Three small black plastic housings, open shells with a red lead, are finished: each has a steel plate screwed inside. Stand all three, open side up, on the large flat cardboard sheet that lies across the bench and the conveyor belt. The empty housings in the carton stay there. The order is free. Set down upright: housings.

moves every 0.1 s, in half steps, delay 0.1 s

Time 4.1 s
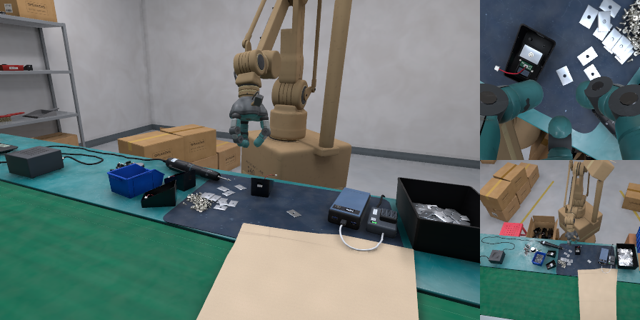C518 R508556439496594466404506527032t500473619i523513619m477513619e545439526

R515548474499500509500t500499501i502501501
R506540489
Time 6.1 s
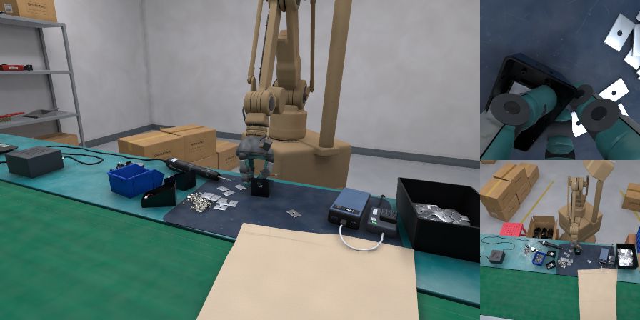C518 R510579434492593464404502526009t500486620i514508622m487507622e534448499

Rt500502500
Rt500500499i502501501m499500500
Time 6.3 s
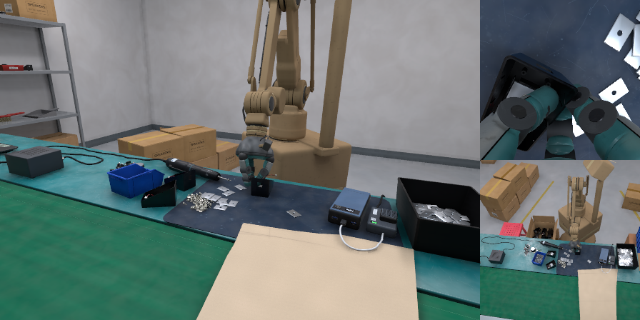C518 R510579434492593464404502526007t500487620i513507622m488507621e534448499

Rt500507496i494497497m506497497
Rt500513491i487492490m512493491
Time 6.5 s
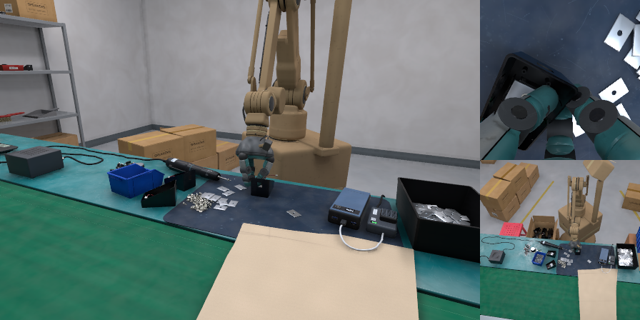C518 R510579434492593464404502526006t500487620i513507622m489506621e534448499

Rt500516489i481489485m517490487
Ri484490487
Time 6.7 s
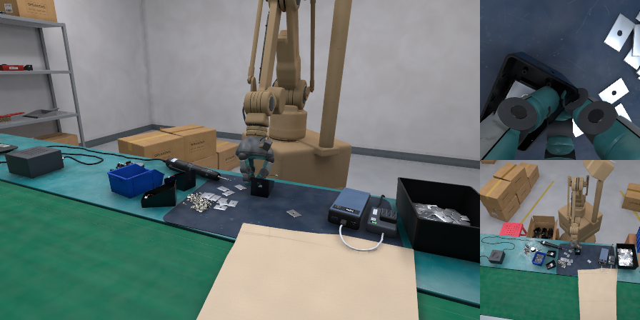C518 R510579434492593464404502526002t500488620i510506620m491505620e534448499

Ri486491488m514492488
Ri487492489
Ri487492489
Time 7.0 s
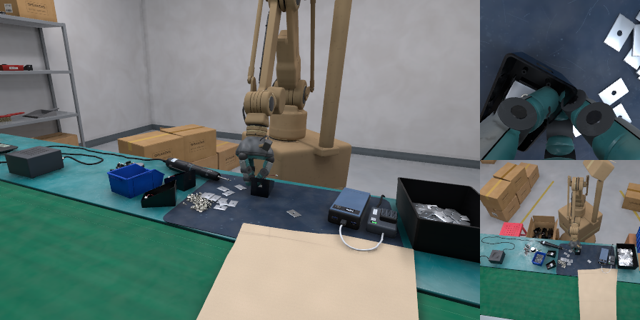C518 R510579434492593464404502526001t500488620i509505620m492505619e534448499

R501496502
R501480502
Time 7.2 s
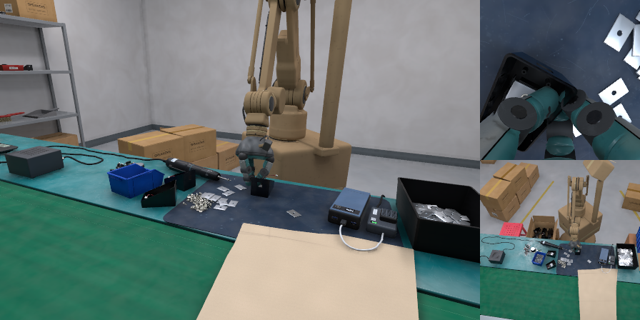C518 R510579434492593464404502526001t500488620i509505620m492505619e534448500

R500460500
R500442500t500515489i488491490m513492489
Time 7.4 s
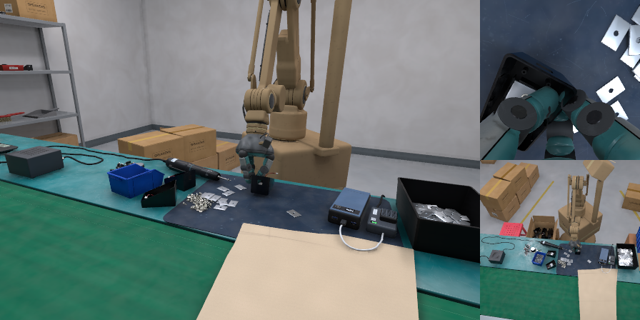C518 R510574434492593465404502526001t500488620i509505620m492505619e536446504

R501432502i488491490m513491490
R501436502i488491489m512491489
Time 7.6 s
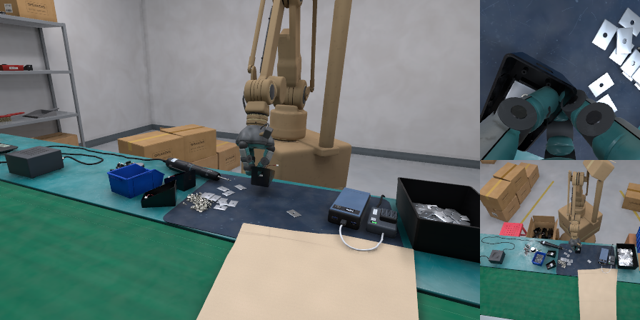C518 R511567434492593465404502526001t500488620i509505619m491505619e540442512

R500446500i489491490m513491489
R500470500t500516488i489491490m512491490
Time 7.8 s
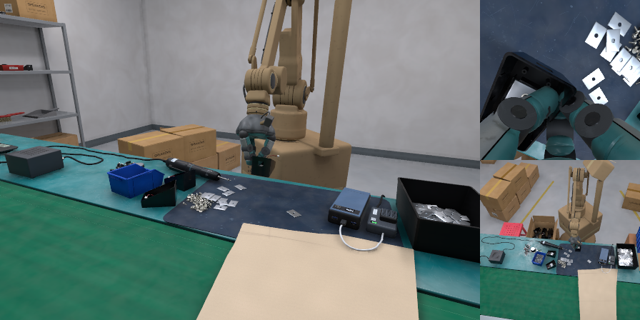C518 R511561434492593465404502526000t500488620i509505620m492504619e542440519

R500490500i488491489m511492490
Ri489491490m510492491
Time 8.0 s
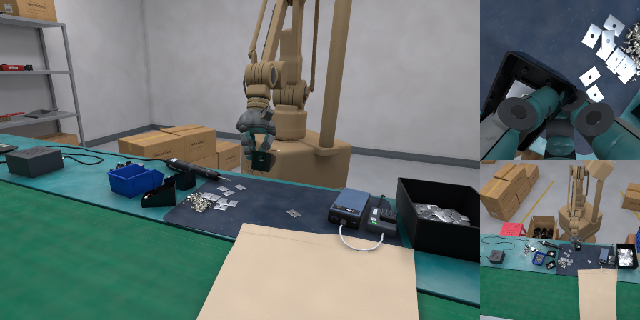C518 R511560434492593465404502526000t500488620i509505620m492504619e543440520

Ri489490490m510492491
R501498497i489490490m510492491
R501492480i489490490m510491491
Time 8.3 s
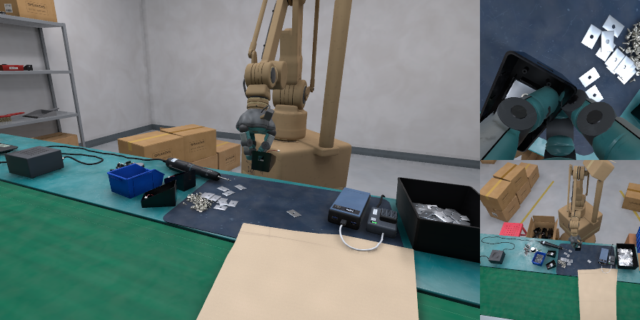C518 R511560434492593464404502526000t500488620i509505620m492504619e543440520

R499486460502502499500i489490490m510491491
R496482437i489490490m510491491
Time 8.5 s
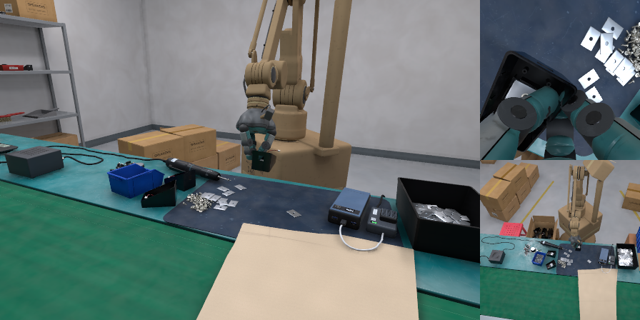C518 R510559431492593465404502527000t500488620i509505620m492504619e543440518

R495482420500502500500i489490490m510491491
R495486409500504500500i489489490m510491491
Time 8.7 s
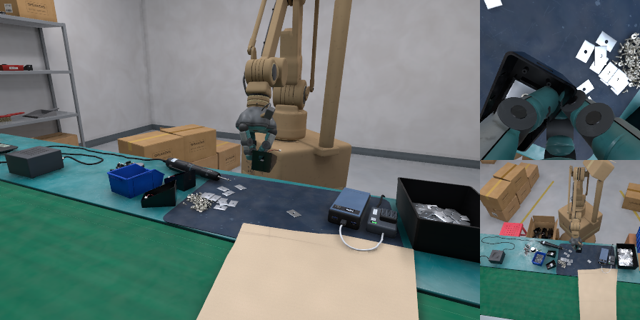C518 R510557423492594466404502527000t500488620i509505620m492504619e542441514

R494490401499504498500i490489490m509491491
R493494399499504498500t500517487i490489490m509491491
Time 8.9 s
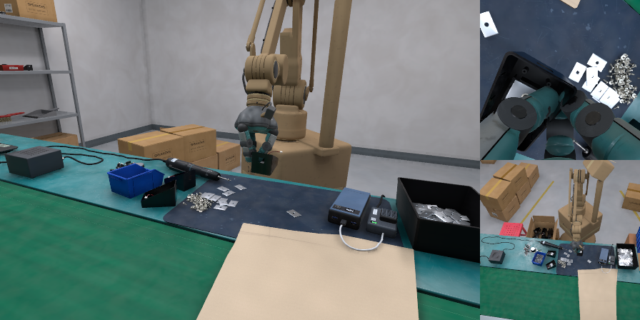C518 R509555410492594466404502529000t500488620i509505619m492505619e540444507

R493498399499504498500i491490490m509491491
R495500398i491490491m509491491
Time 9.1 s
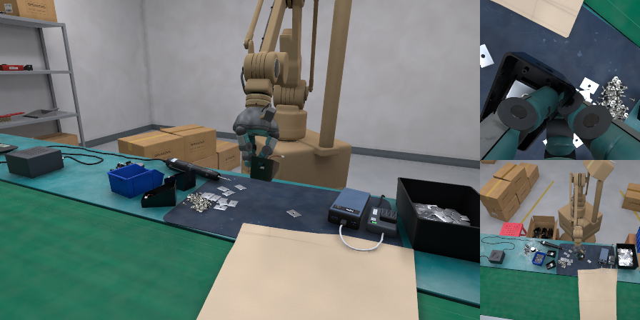C518 R509555401492594466405503530000t500488620i508505619m492505619e539447500

R495500398499502498500i491490491m509491491
R495500398499504498500i492490491m509490492
